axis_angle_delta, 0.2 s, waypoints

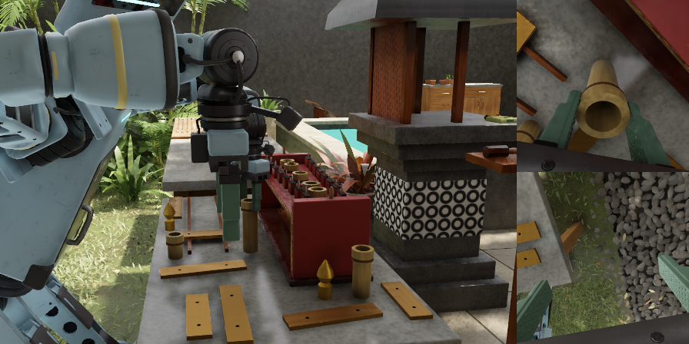R 352 -507 303, 0 0 -100, 0 -100 0, 110. L 453 96 144, 0 -1 -100, 50 -86 1, 45. Base. Camera 306 -1151 506, 13 97 -22, 99 -14 -1

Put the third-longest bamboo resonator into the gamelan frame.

right position: 0.0 0.0 0.0
left position: 0.1 0.1 4.3; gripper: 3.5
base: 0.0 0.0 0.0
